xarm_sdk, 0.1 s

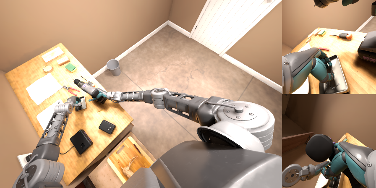R 638 108 163, 18 98 0, 98 -18 10, 48, tips 14 20 126, 28 126 114, 6 39 90, -10 34 93. L 712 221 51, 0 0 -100, -99 16 0, 25, tips 15 -27 124, 24 -67 125, 6 -67 126, -10 -40 65. Base. Camera 202 -36 836, 27 -24 -93, -65 -76 0
right.set_servo_cartesian([637.6, 108.3, 162.7, 90.5, -84.4, 169.0])
right.set_gripper_position(421)
right.move_thumb(14.2, 20.0, 125.7)
right.move_index(28.4, 125.8, 113.8)
right.move_middle(5.7, 39.4, 89.9)
right.move_ring(-9.5, 33.5, 93.4)
left.set_servo_cartesian([712.1, 220.9, 51.0, 180.0, -0.3, -99.3])
left.set_gripper_position(223)
left.move_thumb(15.2, -26.6, 124.2)
left.move_index(23.8, -66.5, 125.1)
left.move_middle(6.1, -66.9, 125.5)
left.move_ring(-9.8, -40.1, 65.2)
base.move(0.0, 0.0, 0.0)

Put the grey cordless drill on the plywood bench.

right.set_servo_cartesian([640.1, 108.0, 159.8, 98.4, -83.6, 161.1])
right.set_gripper_position(287)
right.move_thumb(10.4, 34.4, 124.3)
right.move_index(30.2, 128.0, 112.0)
right.move_middle(5.8, 33.3, 79.4)
right.move_ring(-8.6, 26.1, 84.5)
left.set_servo_cartesian([713.2, 221.1, 51.7, 180.1, -0.2, -99.3])
left.set_gripper_position(230)
left.move_thumb(15.3, -26.0, 124.3)
left.move_index(24.1, -66.3, 125.5)
left.move_middle(6.0, -67.2, 125.7)
left.move_ring(-9.8, -40.2, 65.6)
base.move(-0.1, 0.2, 0.0)
